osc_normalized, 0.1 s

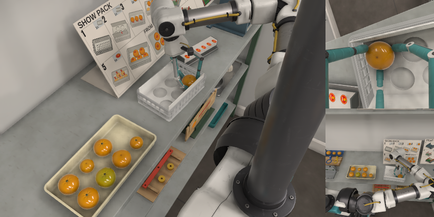R 407 -449 881, -30 -18 -94, 65 68 -34, 52, tips 0 -31 199, 28 16 199, -28 17 199. Base. Camera 15 230 1628, 39 -52 -76, -79 -61 1

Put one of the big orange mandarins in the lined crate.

[0.000, 0.000, 0.000, 0.000, 0.000, 0.000, 0.39, 0.000, 0.000, 0.000, 0.002, 0.008, 0.001, -0.003, 0.008, 0.000, 0.000, 0.000, 0.000]
